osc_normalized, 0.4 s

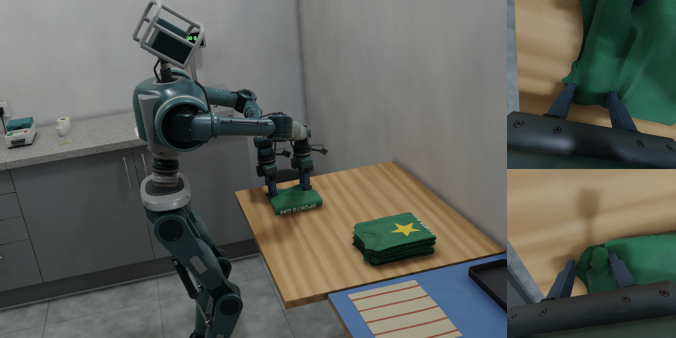R 481 -26 19, -4 -9 -100, 1 -100 9, 52. L 351 -32 20, 5 -8 -100, 0 -100 8, 51. Base. Camera -45 -1960 970, 16 91 -39, 97 -22 -11

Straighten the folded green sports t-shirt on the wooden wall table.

[0.005, -0.001, 0.000, 0.001, 0.010, -0.012, -0.03, 0.000, 0.000, -0.006, 0.000, -0.004, 0.000, -0.02, 0.000, 0.000, 0.000]
